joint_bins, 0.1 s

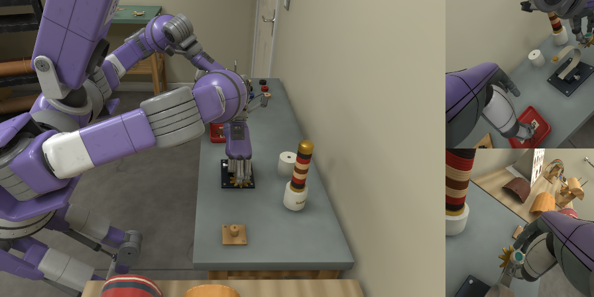R joints 147 4 -112 81 -78 109 -24, 523 -35 95, 1 0 -100, 4 -100 0, 28, tips 14 25 124, 24 68 125, 6 69 125, -10 40 64. L joints 136 76 -72 130 88 -82 41, 442 236 185, 0 0 -100, -97 25 0, 38, tips 15 -11 124, 15 -83 125, 6 -43 74, -10 -40 66. Torso joints 313. Base. Camera 450 -661 629, 3 81 -59, 100 -2 2

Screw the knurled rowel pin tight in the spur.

131 138 130 149 110 114 102 76 128 128 128 128 128 128 128 128 128 128 128 128 128 128 128 128 128 128 128 101 128 128 128 128 128 128 128 128 128 128 128 128 128 128 128 128
